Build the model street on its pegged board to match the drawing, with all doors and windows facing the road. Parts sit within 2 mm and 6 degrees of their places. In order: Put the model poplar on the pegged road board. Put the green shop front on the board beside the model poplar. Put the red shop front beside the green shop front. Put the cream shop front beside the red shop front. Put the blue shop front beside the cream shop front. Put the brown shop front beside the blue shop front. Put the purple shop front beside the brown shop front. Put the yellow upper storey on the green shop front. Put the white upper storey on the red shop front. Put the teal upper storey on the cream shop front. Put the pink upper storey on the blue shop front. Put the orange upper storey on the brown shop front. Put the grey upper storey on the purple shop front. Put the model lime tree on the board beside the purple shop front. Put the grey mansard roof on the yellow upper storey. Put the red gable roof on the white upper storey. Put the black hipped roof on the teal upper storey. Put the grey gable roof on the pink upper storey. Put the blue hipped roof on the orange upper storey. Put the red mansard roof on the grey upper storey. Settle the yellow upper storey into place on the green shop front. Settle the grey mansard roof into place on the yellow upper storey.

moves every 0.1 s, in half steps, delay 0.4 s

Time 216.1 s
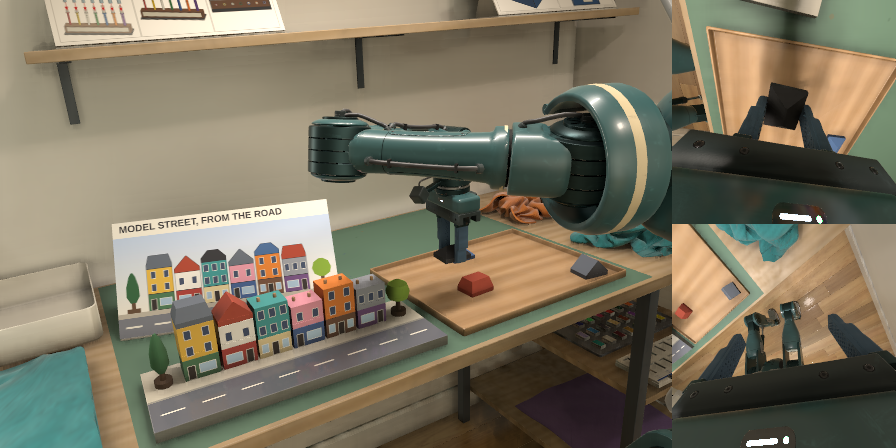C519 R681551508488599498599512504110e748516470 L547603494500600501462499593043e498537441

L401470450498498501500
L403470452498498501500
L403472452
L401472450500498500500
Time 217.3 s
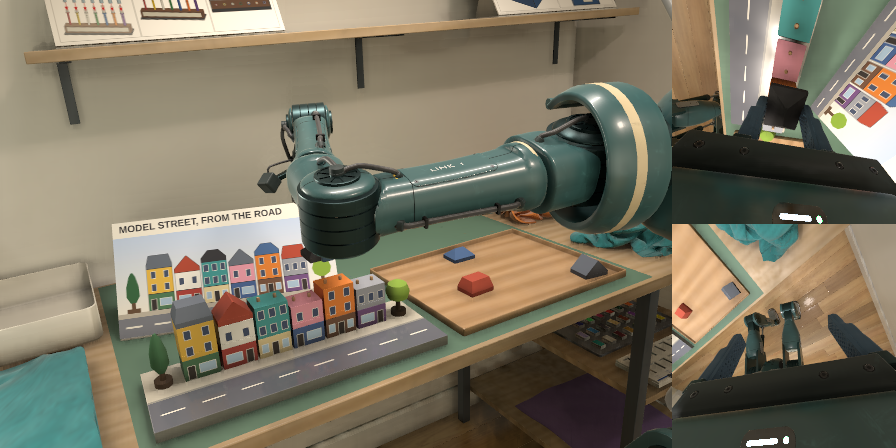C519 R681551507488599498599512504110e748516470 L486585463500600500459500591043e498544391

L483528493
L496510498
hold
hold
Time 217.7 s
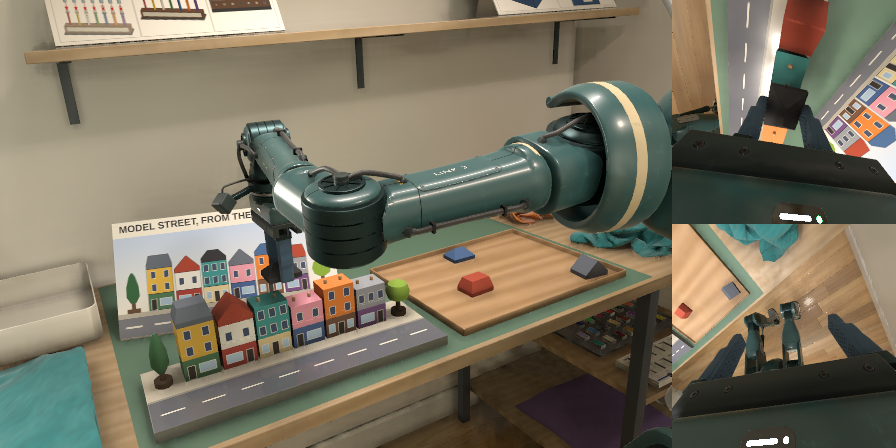C519 R681551507488599498599512504110e748516470 L471591456501600500458501591043e499545388

L489502494
L477504488498502501500
L475504487
L482504492
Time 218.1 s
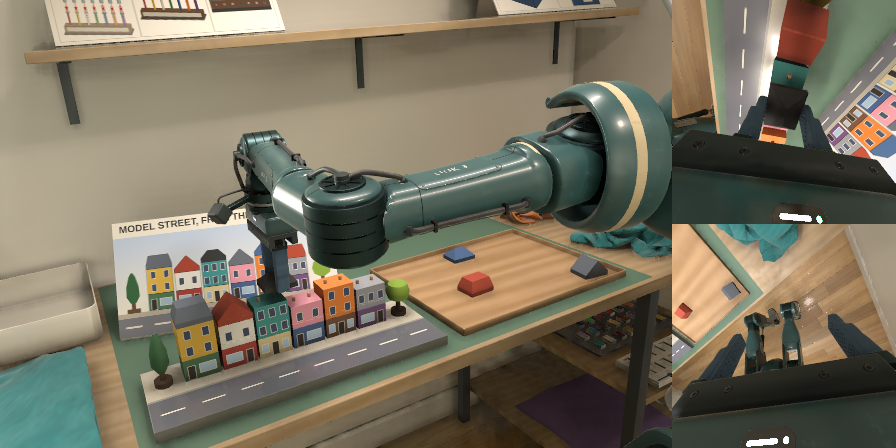C519 R681551507488599498599512504110e748516470 L470593456500600500458500591043e499545387

L490508495
L499514498
L501520502
L500520503
